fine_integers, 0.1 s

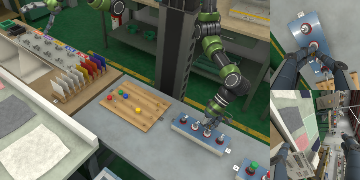R 648 -362 402, 87 -22 -44, 43 -11 90, 126, tips 0 -75 146, 12 74 147, -12 74 147. L 465 505 91, 1 0 -100, 88 -47 1, 0, tips 0 9 145, 12 -7 146, -12 -9 147. Base. Camera 1138 626 897, -56 -45 -69, -61 79 -1
64848,-36235,40197,16771,13105,8180,12610,0,-7485,14559,1152,7368,14672,-1152,7368,14672,46508,50536,9077,26914,16141,68,0,0,868,14536,1151,-734,14649,-1151,-918,14713,0,0,0

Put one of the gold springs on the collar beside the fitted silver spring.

64854,-36217,40201,16772,13104,8182,12610,0,-7483,14560,1151,7360,14675,-1152,7360,14675,46482,50502,7173,26922,16147,92,0,0,441,14318,1151,-481,14525,-1152,-494,14548,4,-2,0
